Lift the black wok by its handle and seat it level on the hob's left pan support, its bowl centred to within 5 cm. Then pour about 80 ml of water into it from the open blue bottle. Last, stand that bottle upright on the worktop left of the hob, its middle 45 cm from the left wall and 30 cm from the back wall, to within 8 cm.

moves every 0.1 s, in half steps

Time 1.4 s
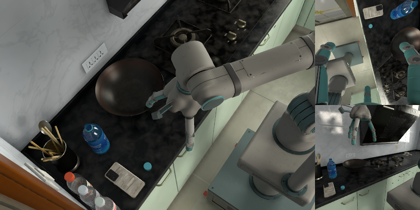C559 R491707363488599508483490598185t500394679i591553679m409553679e603651378

Rt500501500i499500500m501500500
R501504504498504502500t500512500i490494500m510494500
R501512513495508503500
R501522525493514505500t500511499i491495499m509495499
R498532534490522508500t500507499i491495499m509495499
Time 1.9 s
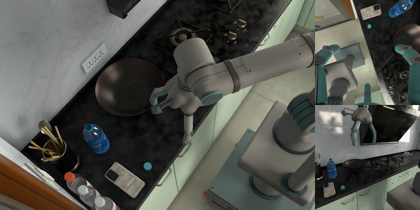C559 R491711367486599505492494600165t500408679i580546679m420546679e606651379

R499540539486526509500t500506500i490495500m510494500
R500542543485528511500t500505500i490494500m510494500
R500544543485530511500t500506500i489494500m511494500
R502544544485530511500t500507500i490494500m510494500
R502544546485530511500t500508500i490494500m510494500
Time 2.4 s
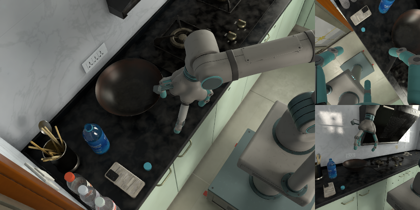C559 R490723379476597495520510597134t500418679i564537679m436537679e613653379

R500544545485530511500t500508500i490494500m510494500
R500544545487528511500t500509500i490494500m510494500
R502544544487528511500t500509500i496497500m504498500
R500546543485530511500t500509500i496497500m504498500
R500544543485530511500t500509500
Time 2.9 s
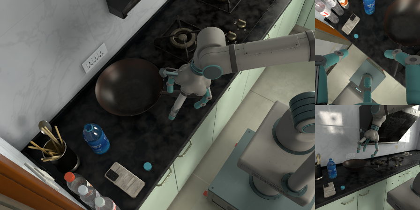C559 R490736391464593489545527585110t500432679i554531679m446531679e618654376

R502544544485530511500t500499500i499500500m501499500
R500544543485530511500t500508499i487493498m513493498
R500544543487530511500t500505500i499500500m501499500
R502546546487530511500t500505500
R500544545485530511500t500501501
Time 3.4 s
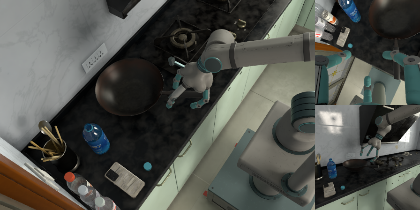C559 R489747402453587488562542566098t500439679i550529679m450529679e618655373

R500546543485530511500
R501544541485528511500t500501500m499501500
R502544544485528511500
R500546543485530511500
R500546543486530509500
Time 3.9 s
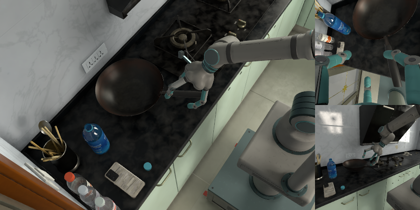C559 R489761415440579491572559536101t500439679i552530679m448530679e612655372

R501542541488528510500
R502538537490526510500
R502530529490520508500
R500520518493514505500
R500512510497508503500
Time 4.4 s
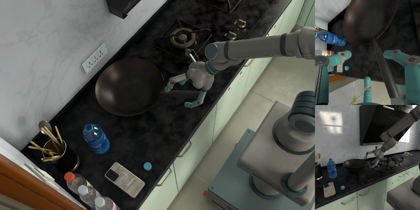C559 R489769424433574496573566516101t500439679i552530679m448530679e605656374

hold
hold
R500498500
hold
R498504502t500507500i494496500m506496500
R493518505t500512500i490494500m510494500
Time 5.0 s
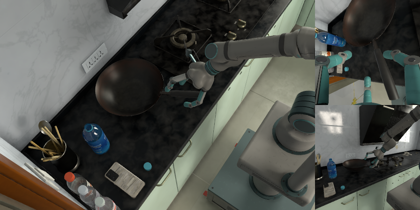C559 R489770424433574496573567516100t500441679i552530679m448530679e605656374

R488534508500502500500t500512500i490494500m510494500
R481546510t500503500i498499500m502499500
R479554512t500509498i489493497m511493497
R479558512t500504500i496497500m504498500
R479554512t500510498i488493497m512493497
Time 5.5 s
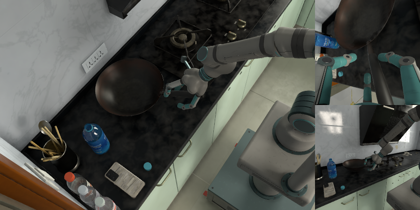C559 R483783427433574497573567515069t500455678i538522678m462522678e592659382

R483542511t500520494i477487491m523487491
R490530506t500505499i494497499m506497499
R495514503t500493502i508505503m492505503
Ri515509506
hold
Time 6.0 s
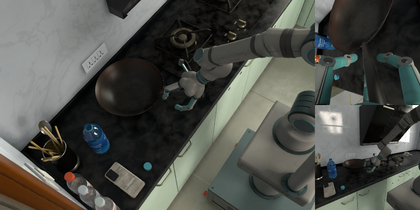C559 R481790428433574497573567515063t500458678i535520678m465520678e586662386

R500500500t500497501m496502501
Rt500504500i496498500m503498500
Rt500504500i496498500m503498500
Rt500504500i496498500m504498500
Rt500504500i496498500m503498500
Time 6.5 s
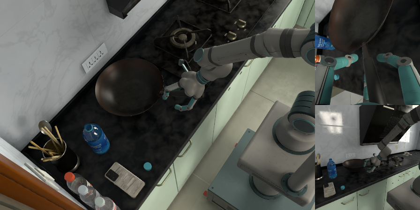C559 R481790428433574497573567515061t500460678i534520679m465520678e586662386

Rt500504500i496498500m503498500
Rt500504500i496498500m503498500
Rt500504500i496498500m503498500
Rt500504500i496497500m503498500
Rt500504500i496497500m503498500
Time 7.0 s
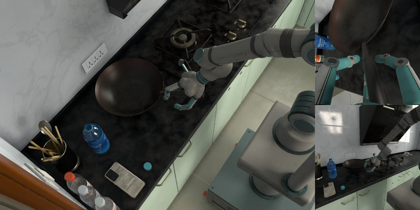C559 R481790428433574497573567515050t500466678i529517679m469518678e586662386

Rt500504500i496497500m499501500
Rt500504500i496498500
Rt500504500i496498500
Rt500504500i496498500
Rt500504500i496498500
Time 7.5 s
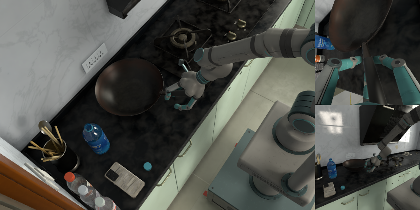C559 R481790428433574497573567515041t500473678i523513679m468518678e586662386

Rt500504500i496498500
Rt500504500i496498500
Rt500504500i496497500
Rt500504500i496497500
Rt500504501i495497500
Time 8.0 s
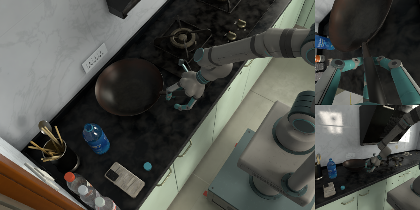C559 R481790428433574497573567515032t500479678i517510679m468519678e586662386

Rt500504501i495498500
Rt500505500i495498500
Rt500506500i495497500
Rt500506500i495497500
Rt500505500i495497500
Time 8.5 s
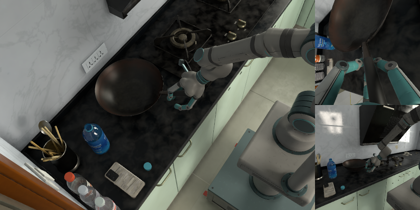C559 R481790428433574497573567515023t500487679i511507680m468519678e586662386

Rt500506499i494496499
Rt500506499
Rt500504499i497498498
Rt500512493i483489488m515491494
Rt500521485i471482476m528484485
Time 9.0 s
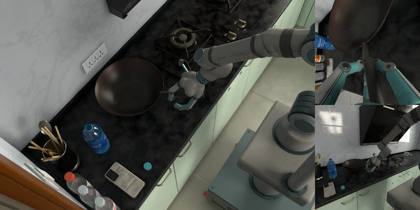C559 R481790428433574497573567515015t500492679i507506679m471517678e586662386

Rt500527480i465477466m534480478
Ri468477468m523487485
R502498500500502500500t500524483i468476469m514492491
Rt500524483
Rt500525483m514494491
Ri468475468
Rm515494490
Rt500525482
R500490500502500500500i468474468
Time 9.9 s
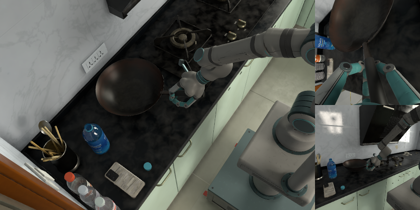C559 R481790428433574497573567515000t500496676i502509678m489504669e586662386

R502474500505500503500
R504456501508498508500
R508440502512498511500i467473468m515494490
R507428504515498514500
R503422505517496516500t500521484
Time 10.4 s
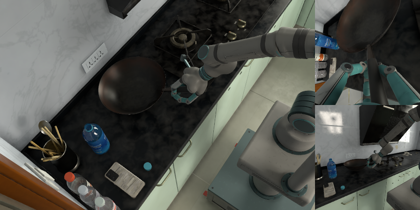C559 R483780429431572500571568521000t500500674i499518677m489506669e594659380

R502422502514496520500i471465468
R502440500512498519500
R500462500511498517500
R500480498
hold
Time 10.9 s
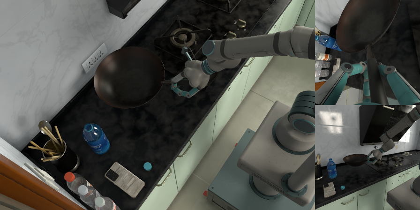C559 R483769429428569502567569527000t500500675i498517677m489506669e601657376

hold
R500488498506500518500
R500488498508500520500
R507484504508500520500
R517480514
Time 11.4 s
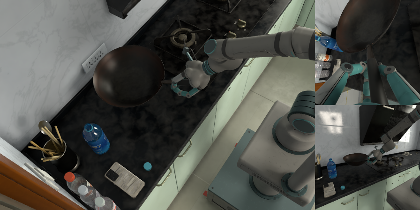C559 R483769430425567503565571528000t500500675i498517677m489506669e602659375

R526476530505502513500
R535474543
R545472553506502512500
R552470561506502512500
R555470566504504511500
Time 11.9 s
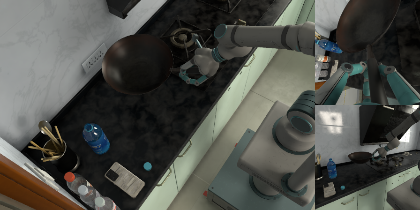C559 R494764443426567504566571527000t500500675i498517677m489506669e604659373

R556474568
R556482568506504512500
R558486569
R558488569505504513500
R556492570
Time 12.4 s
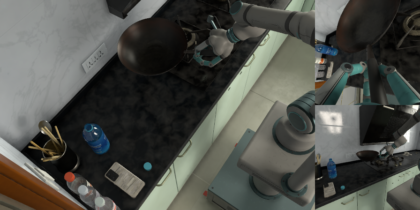C559 R510761463427568506567570524000t500500675i498517677m489506669e600659377

R556494570505502513500
R558494569506504512500
R558494569
R556494570507502514500
R556494570507502514500
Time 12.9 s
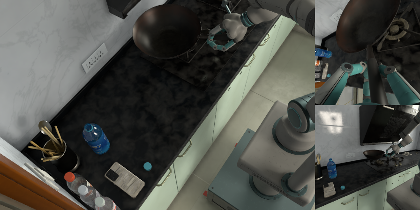C559 R526761484427568508568570522000t500500675i498517677m489506669e596660389

R556494570507504514500
R554496568
R553498565506502512500
R542508550506502512500
R526522530506502512500
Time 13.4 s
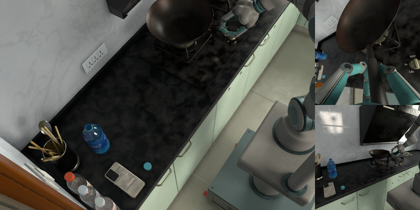C559 R540762502427568509568570520000t500500675i498518677m489506669e596663403

R511530513506500510500
R503530503506500510500
R498526498
R498520498506500512500
R500512498
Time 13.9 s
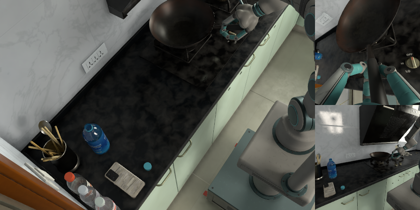C559 R541771504429570509570569519000t500500675i498517677m489506669e595665408

R502502500508500512500
hold
hold
R498500500500500498500t500520485i470469469m514493491
Rt500503494i483478481m503498498
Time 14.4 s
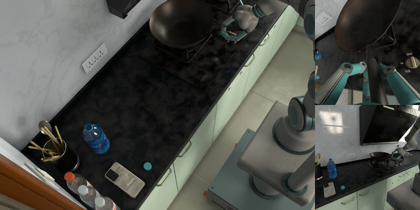C559 R542772504429570509570569519000t500500675i498517677m489506669e595665408

Rt500476503i513497498m485510507
R501500496t500458505i531508502m473517510
Rt500462505i541509503m474518510
Rt500476502i541509502
Ri531505498
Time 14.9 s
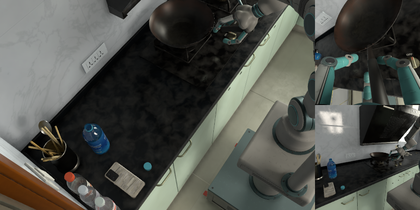C559 R541772504429570510570568520058t500460679i528523678m465520678e595665408

Ri510500500
Ri497497501
Ri492496502
hold
Ri497499500
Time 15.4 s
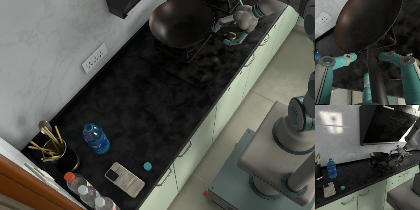C559 R541772504429569510570569520071t500455679i541523679m462522679e595665408

hold
R502496498t500493500i505503500m494504500
R508482494t500481499i516509500m483510500
R517464487t500471499i525515500m474515500
R527442479t500470500i527516500m472516500
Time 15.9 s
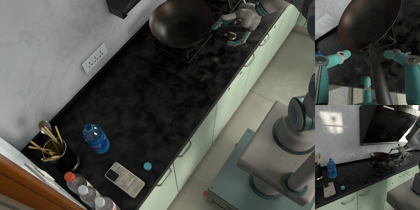C559 R543768502429569510570569520103t500437679i553530679m447530679e596664405

R531426470t500480500
R531416462504496501500
R520422455507492504500
R491452451515486505500
R462486448523480507500
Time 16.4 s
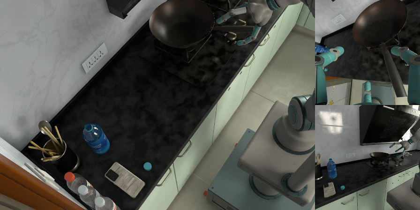C559 R548749492426567511567569529145t500418679i571541679m428541679e599658387

R448504449527478508500
R444508450528478511500
R446510451528480511500
R446510451526480510500
R445512453526478510500e505514477
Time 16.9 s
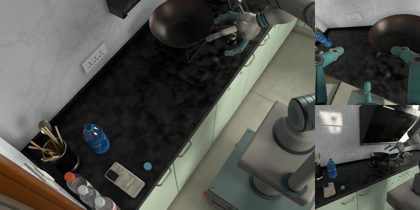C559 R531751476418556512550561562145t500418679i571541679m428541679e600659377

R445512453526478510500
R447510453526480510500
R447510453527480508500
R445510453529478509500
R446512451528478511500
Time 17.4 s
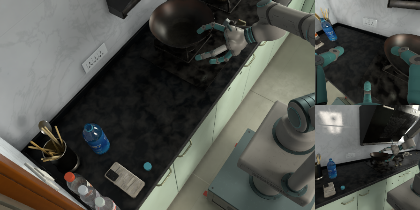C559 R517754464412547509533546583145t500418679i571541679m428541679e601663372

R446512451526480510500
R445510453526480510500
R443512452528480511500
R444512450528480511500
R444512450529482509500
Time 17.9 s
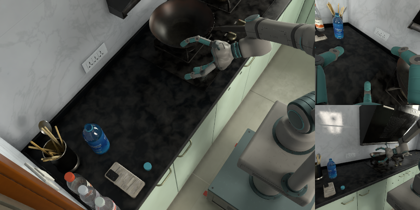C559 R500757448407536502510520597145t500418679i571541679m428541679e602666373

R442514450529482509500
R442514450528480511500
R442514450528482511500
R440514449529482509500
R440514449531482509500
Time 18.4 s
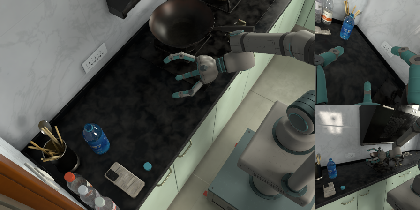C559 R483761434404528495492492599145t500418679i571541679m428541679e600670376

R440514448530484511500
R440516448530484511500e484526517
R438516449530484511500e480528518
R438516449530484511500e475526519
R438516447531484509500
